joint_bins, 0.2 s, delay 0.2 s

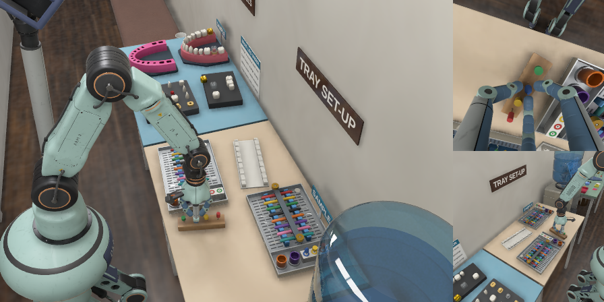R joints -4 19 127 -6 30 -76, 345 13 49, -6 -5 -100, 8 100 -5, 22, tips 0 -19 146, 17 9 147, -17 10 147. Torso joints 272. Base. Camera 319 -925 1168, 10 73 -67, 99 -15 -2

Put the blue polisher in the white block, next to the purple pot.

128 128 128 128 128 128 37 128 130 127 126 127 128 130 127 128 128 128 128 128
